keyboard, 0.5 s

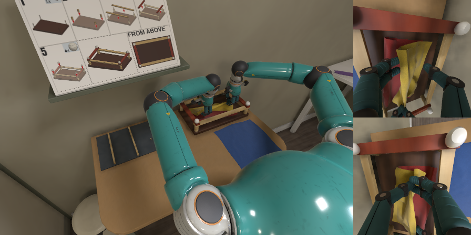R 276 634 780, 1 98 21, 41 19 -89, 0, tips 0 -3 143, 12 2 144, -12 5 145. L 120 634 732, -8 92 37, -38 -37 84, 47, tips 0 33 146, 12 -32 147, -12 -32 147. Base. Camera 719, -2 69 72, 100 3 0

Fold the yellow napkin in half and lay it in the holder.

L> d5 r22 s13 i1 x1
